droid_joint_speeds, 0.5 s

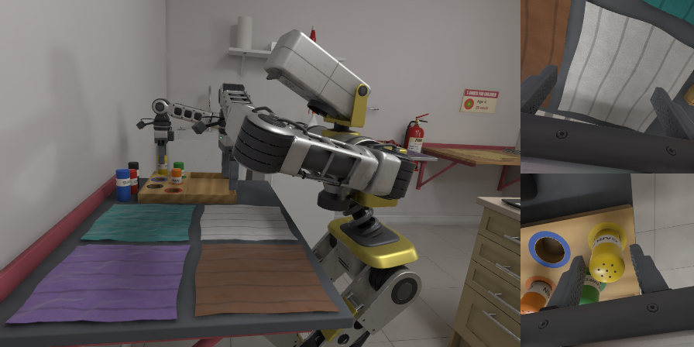R joints 96 51 -81 41 82 -102 -7, 525 -512 92, 0 0 -100, -6 -100 0, 52. L joints 102 12 -76 102 -75 103 -87, 342 -17 149, 0 0 -100, 0 -100 0, 110. Torso joints 270. Base. Camera 480 744 363, -27 -93 -25, -96 26 6

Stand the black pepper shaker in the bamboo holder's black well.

[0.14, -0.08, 0.02, -0.15, -0.07, -0.13, -0.07, 0.53, 0.00, 0.00, 0.00, 0.00, 0.00, 0.00, 0.00, 0.00, 0.000, 0.000, 0.000, 0.000]
